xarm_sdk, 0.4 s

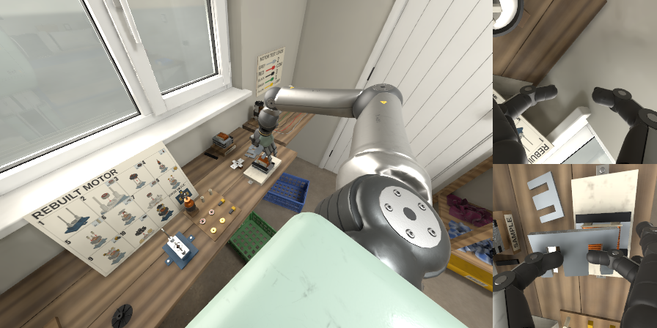R 535 -533 138, 28 -17 -95, -95 -18 -25, 25, tips 0 -22 129, 23 78 145, 0 21 130, -23 81 144. L 495 423 259, 59 26 -77, 43 70 57, 39, tips 0 29 129, 23 -102 130, 0 -27 131, -23 -103 129. Base. Head -42 46. Camera 113 -55 683, 51 -47 -72, -67 -74 0
right.set_servo_cartesian([534.6, -533.0, 137.7, -165.3, -12.3, -82.4])
right.set_gripper_position(170)
right.move_thumb(0.0, -22.2, 129.1)
right.move_index(23.0, 77.9, 145.0)
right.move_middle(0.0, 20.7, 130.0)
right.move_ring(-23.0, 80.5, 144.3)
left.set_servo_cartesian([494.9, 423.3, 259.0, 143.4, 17.2, 135.7])
left.set_gripper_position(260)
left.move_thumb(0.0, 29.0, 129.1)
left.move_index(23.0, -102.0, 129.5)
left.move_middle(0.0, -27.3, 130.9)
left.move_ring(-23.0, -102.7, 128.9)
base.move(0.0, 0.0, 0.0)
head.move(-42.2, 45.9)

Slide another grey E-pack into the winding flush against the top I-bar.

right.set_servo_cartesian([525.5, -607.8, 103.2, -178.2, -2.0, -80.1])
right.set_gripper_position(73)
right.move_thumb(0.0, -9.2, 122.0)
right.move_index(23.0, 77.5, 145.1)
right.move_middle(0.0, -0.3, 117.4)
right.move_ring(-23.0, 80.0, 144.6)
left.set_servo_cartesian([495.4, 423.1, 258.7, 143.5, 17.2, 135.8])
left.move_thumb(0.0, 28.8, 129.1)
left.move_index(23.0, -101.6, 129.9)
left.move_middle(0.0, -28.1, 131.2)
left.move_ring(-23.0, -102.8, 128.8)
base.move(0.1, 0.1, 0.0)
